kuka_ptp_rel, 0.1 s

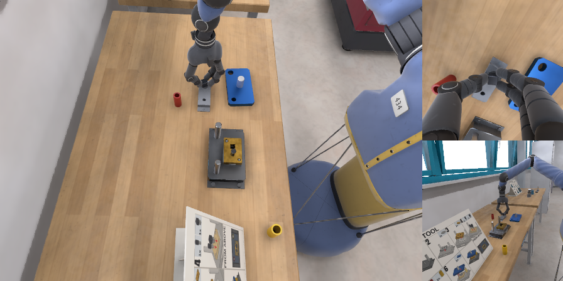R joints 130 47 -131 120 -70 17 -41, 657 -314 52, 0 -1 -100, -95 -30 1, 13, tips 0 -19 176, 15 16 178, -15 18 178. Torso joints 558. Base. Camera 728 304 801, -8 -45 -89, -99 11 4

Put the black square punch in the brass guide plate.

PTP_REL {A1 0.50, A2 0.06, A3 0.25, A4 -0.08, A5 -0.47, A6 0.58, A7 -0.16}
GRIP(0.0)
